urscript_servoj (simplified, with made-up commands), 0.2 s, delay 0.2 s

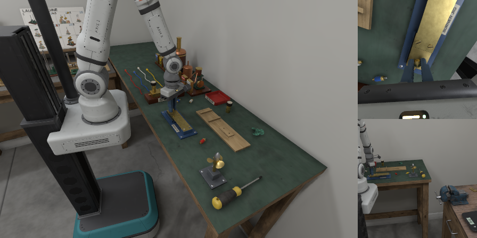R joints 2 15 143 0 22 -129, 377 -12 924, 0 0 -100, -80 -59 0, 14. Torso joints 529. Camera 199 -725 1426, 23 76 -61, 96 -26 3
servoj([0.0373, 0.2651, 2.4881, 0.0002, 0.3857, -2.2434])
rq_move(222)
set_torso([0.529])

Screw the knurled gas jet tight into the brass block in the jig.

servoj([0.0357, 0.2661, 2.4879, -0.0063, 0.3857, -1.2658])
rq_move(255)
